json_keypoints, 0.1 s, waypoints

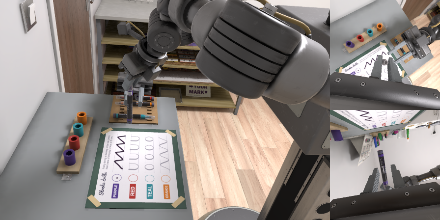R 542 -77 1021, 8 99 -7, -99 7 -8, 30. L 554 -34 1104, 33 -38 -87, -75 -66 0, 14. Base. Camera 573 623 1481, -15 -81 -57, -99 12 9
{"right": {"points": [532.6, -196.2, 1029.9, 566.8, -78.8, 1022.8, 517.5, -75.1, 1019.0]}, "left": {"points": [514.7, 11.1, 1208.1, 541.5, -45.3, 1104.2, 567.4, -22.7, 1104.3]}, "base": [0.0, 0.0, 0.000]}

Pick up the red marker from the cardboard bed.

{"right": {"points": [541.6, -227.5, 1048.1, 557.5, -108.5, 1023.4, 509.5, -114.8, 1012.4]}, "left": {"points": [537.1, 25.9, 1202.9, 569.6, -25.7, 1099.0, 584.6, -12.6, 1099.1]}, "base": [0.1, 0.0, -0.001]}
